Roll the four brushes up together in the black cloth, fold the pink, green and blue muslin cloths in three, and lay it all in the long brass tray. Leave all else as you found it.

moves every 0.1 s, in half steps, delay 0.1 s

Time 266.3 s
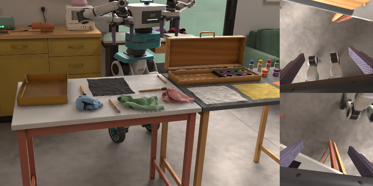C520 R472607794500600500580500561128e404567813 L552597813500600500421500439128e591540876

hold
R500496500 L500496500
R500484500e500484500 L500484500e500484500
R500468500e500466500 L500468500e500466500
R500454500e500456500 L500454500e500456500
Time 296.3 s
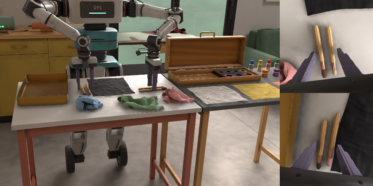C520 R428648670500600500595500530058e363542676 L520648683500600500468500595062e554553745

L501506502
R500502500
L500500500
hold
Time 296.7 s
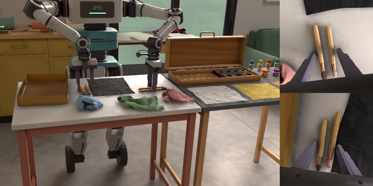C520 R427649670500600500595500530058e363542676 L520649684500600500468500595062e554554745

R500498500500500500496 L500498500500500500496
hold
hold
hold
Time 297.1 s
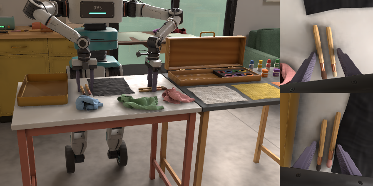C520 R427649670500600500595500530054e363542676 L520649684500600500468500595058e554554745

R500500500500500500496 L500500500500500500496
hold
R500500500500500500496 L500500500500500500496
hold
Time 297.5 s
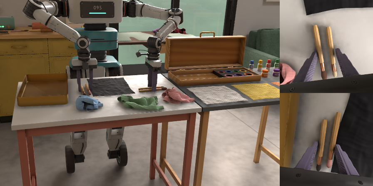C520 R427649670500600500595500530046e363542676 L520649684500600500468500595050e554554745

R500500500500500500496 L500500500500500500496
hold
R500500500500500500496 L500500500500500500496
hold
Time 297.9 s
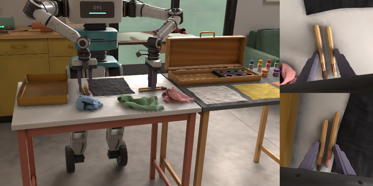C520 R427649670500600500595500530038e363542676 L520649684500600500468500595042e554554745

R500500500500500500496 L500500500500500500496
hold
R500502500500500500496 L500500500500500500496
hold
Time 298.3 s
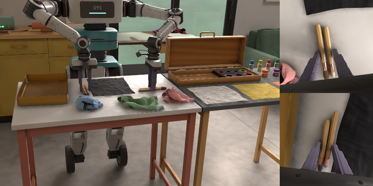C520 R427649670500600500595500530030e363542676 L520649684500600500468500595034e554554745

R500500500500500500496 L500500500500500500496
hold
L500500500500500500496
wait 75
R500484500 L498486499
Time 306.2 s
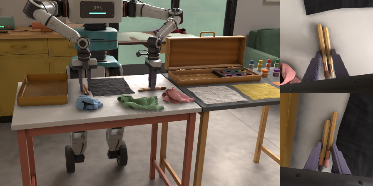C520 R427649670500600500595500530029e363542676 L520649684500600500468500595030e554554745

R500468500 L496472499e499484498
R498462501 L492468502e499480498
R496464499 L490472503
R493468498 L488476501
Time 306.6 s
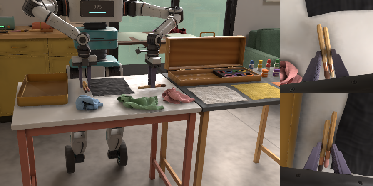C520 R427642670500600500595500530029e361537676 L518643684500600500468500595030e554550745

R493470498500502500500 L484480500
R489472497500514500500 L475484500
R484474496500524500500 L465488499500502500500
R478474494500528500500 L452490498
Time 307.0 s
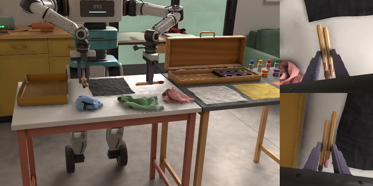C520 R425636669500600500597500523029e357534677 L514639684500600500468500595030e553549743

R471474493501530502500 L441490497500502500500
R467478492502530501500 L432492495500502500500e473492462
R469480492500528500500 L426494495
R476486494500528500500 L424492495500502500500
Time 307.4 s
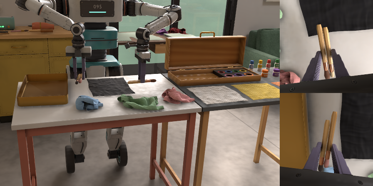C520 R418630668500600500600500498029e350532680 L498637683501600500469500595030e547548736

R482490496500528500500 L424494495
R489496499500530500500 L429498496501502502500
R493500498500530500500 L435498497501504502500
R496500499500530500500 L439500498
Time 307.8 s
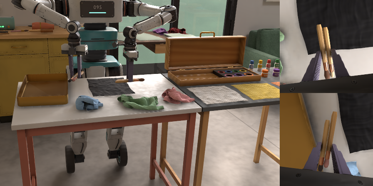C520 R415629667500600500598500479029e348531681 L484637682500600500471500596030e539549727

R496500499500530500500e501492502 L444504498
R496500499500528500500 L444510498e458502468
R496500501500528500500 L442514499500502500500
R496500501500530500500 L446514500
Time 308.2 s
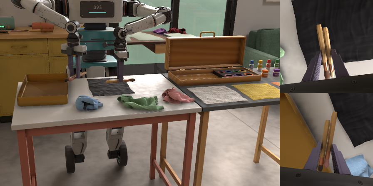C520 R414629667500600500590500457029e347530681 L471638682500600500472500596030e530550721

R498498501500530500500 L454516500
R498500501502530499500 L465518501
R496500501500530500500 L475518500
R496500501500530500500e502492499 L485518500
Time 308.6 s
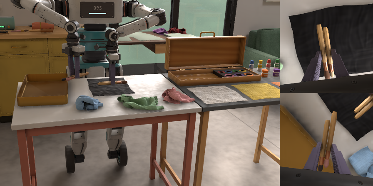C520 R413629667500600500576500435029e346530681 L462642682500600500472500596030e524553717

R498498501500528500500 L494520500
R500500500500528500500 L498522501
R498502501500530500500 L498520501500502500500
R498500501500530500500 L498514499
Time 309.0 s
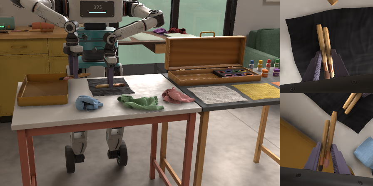C520 R413629667500600500562500421029e347529681 L461646682500600500473500596030e523555717

R498498501500530500500 L498510501
R499500502500530500500
R501500502500530500500
R500500500500528500500
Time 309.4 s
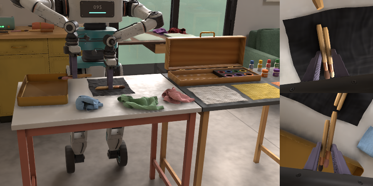C520 R413629667500600500539500408029e347529681 L460648682500600500473500596030e522556717

R500498500500526500500
R500500500500518500500
hold
R500500500
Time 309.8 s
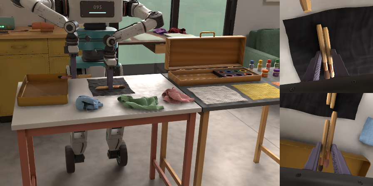C520 R413629667500600500526500404029e347529681 L460648682500600500473500596030e522556717

hold
hold
hold
L500500500500500500510
L500502500500500500505
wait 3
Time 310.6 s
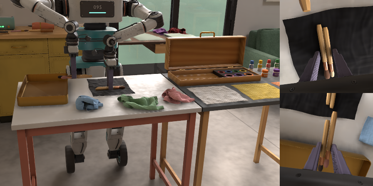C520 R413629667500600500527500404029e347529681 L460648682500600500473500596035e522556717

hold
L500500500500500500505
hold
hold
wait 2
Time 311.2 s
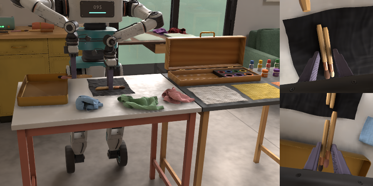C520 R413629667500600500527500404029e347529681 L460648682500600500473500596040e522556717

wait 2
L500492500
L502484499
L504472499
L504466499
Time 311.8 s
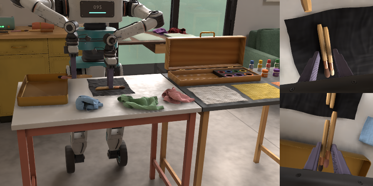C520 R413629667500600500527500404029e347529681 L461644682500600500473500596040e523555717

L504466501
L508470500
L520476499
R502500501 L534482497500500500497
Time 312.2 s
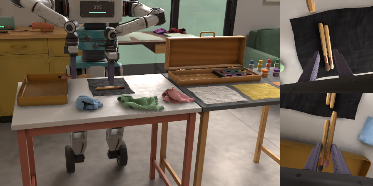C520 R413629667500600500527500404029e347529681 L463638682500600500473500596040e526551718

R514500505e514496496 L555484498
R530502511e529494492 L576484496
R550502516e548496487 L592486494
R568504521e564500485 L600486494500500500497
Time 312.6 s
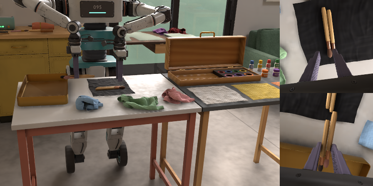C520 R421629670500600500527500404029e353528680 L482634681500600500473500596034e537549725

R579506525e573506485 L604488495
R584506527e577508488 L602490496
R577506525e573506493 L592490494
R568508521e565508497 L579492495501500498497
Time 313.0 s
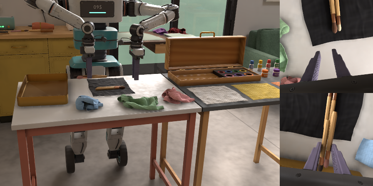C520 R439631676499600500527500404029e370529677 L503632679500600500473500596031e548547736

R554510517 L557494497
R545510515 L537496498
R541510514 L518498499
R540510512 L506500498
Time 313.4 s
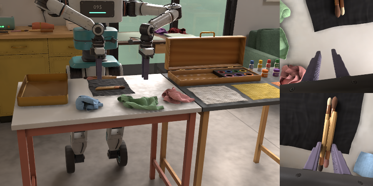C520 R448633678500600500527500404029e381532677 L510631679500600500473500596031e550546740

R536514511
R534516510
R531516508
R527516509
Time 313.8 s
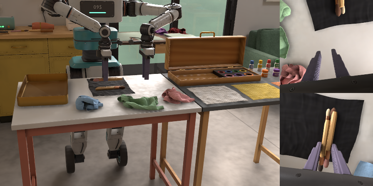C520 R456637681500600500527500404029e388535678 L510631679501600500473500596031e550546740

R523518508
R518516506
R511510503
hold
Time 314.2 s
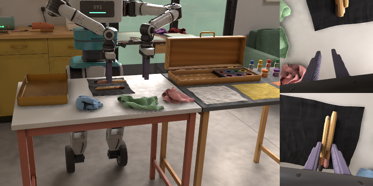C520 R459640682500600500527500404029e393538678 L510631679501600500473500596031e550546740

hold
hold
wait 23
R500508500
R500516500
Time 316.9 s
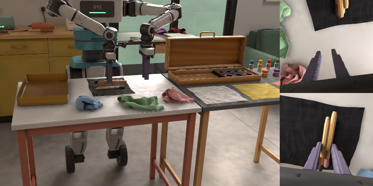C520 R459640682500600500527500404029e393538678 L510631679501600500473500596031e550546740

R500518500
R500514500
R500512500
R500510500
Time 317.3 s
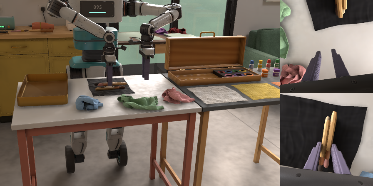C520 R459644682500600500527500404029e393540678 L510631679501600500473500596031e550546740

R499506498
R499502498
hold
hold
hold
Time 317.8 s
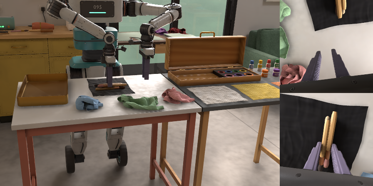C520 R459645682500600500527500404029e393541678 L510631679501600500473500596031e550546740

hold
R500500500500500500510
R500500500500500500504
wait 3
R500500500500500500496
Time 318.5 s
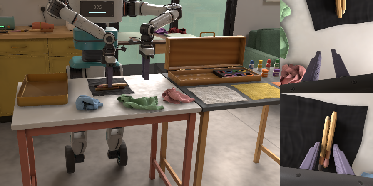C520 R459645682500600500527500404033e393541678 L510631679501600500473500596031e550546740

R500500500500500500505
hold
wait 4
R500498500
R500492500
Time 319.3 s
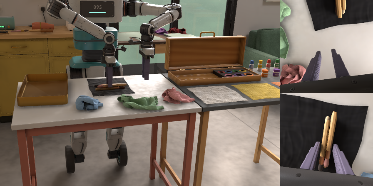C520 R459644682500600500527500404038e393541678 L510631679501600500473500596031e550546740

R500484500
R500476500
R500470500
R501470502
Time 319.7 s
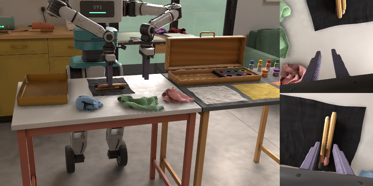C520 R459640682500600499527499404038e392538678 L510631679501600500473500596031e550546740

R498474499
R494480491
R489482482502500499497
R480482472e479484497
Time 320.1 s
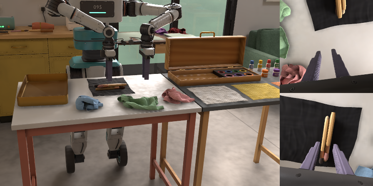C520 R458635681500600500527500404038e390535678 L510631679501600500473500596031e550546740

R473484462500500500500e474486497
R466486451
R460488444500500500496
R456490437
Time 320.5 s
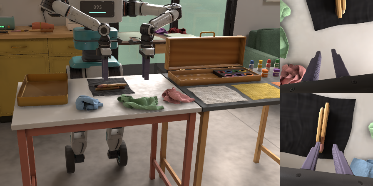C520 R452632671501600500527500404032e382534677 L510631679501600500473500596031e550546740

R462492444
R480496470
hold
hold
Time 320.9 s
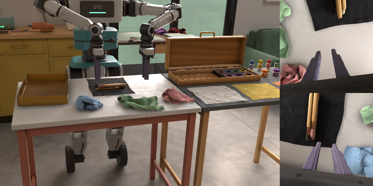C520 R446630662501600500527500404032e377534676 L510631679501600500473500596031e550546740

hold
R500514492498500501497 L474512488
R500528484500500500496 L449524478500500500497
R499534482 L443530474e464512458
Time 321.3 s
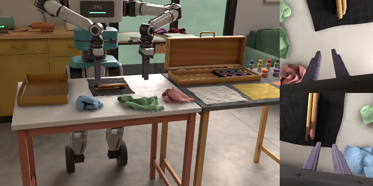C520 R446632661500600500527500404032e378536676 L506633677500600500473500596031e547548735

R500530484500500500500 L448528475e465508462
R501528487 L455526479
R499526490 L462522483
R499524490 L472522487
